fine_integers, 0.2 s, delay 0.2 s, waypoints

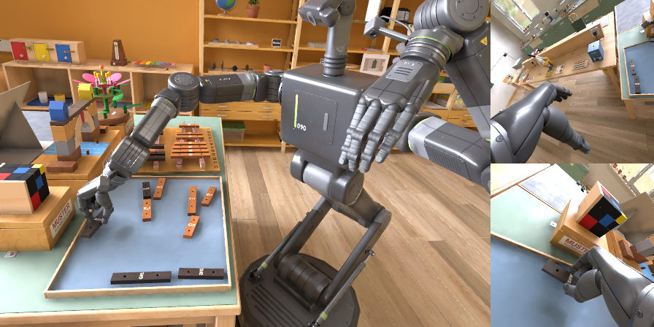R 687 -213 55, 0 0 -100, 68 -74 0, 10, tips 15 29 124, 15 64 126, 7 43 69, -9 40 61, -21 40 55. L 416 343 402, 0 0 -100, -100 0 0, 96, tips 15 12 123, 21 -106 124, 4 -106 125, -13 -107 122, -28 -104 102. Base. Camera 865 552 586, -60 -66 -44, -76 65 7
68734,-21256,5469,29259,11403,-9,1003,1522,2858,12433,1505,6384,12552,683,4340,6877,-944,4014,6111,-2098,3998,5526,41614,34274,40216,22206,-22182,-9,9600,1510,1200,12309,2106,-10566,12423,401,-10620,12530,-1251,-10689,12154,-2812,-10438,10221,0,0,0

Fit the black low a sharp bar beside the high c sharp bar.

68720,-21288,10728,29261,11408,-34,0,1537,3385,12328,1543,5892,12452,677,4334,6816,-997,4060,6046,-2057,4011,5515,41605,34283,40203,22222,-22198,-28,9600,1510,1200,12309,2106,-10566,12423,400,-10620,12530,-1251,-10689,12155,-2812,-10439,10221,7,20,2
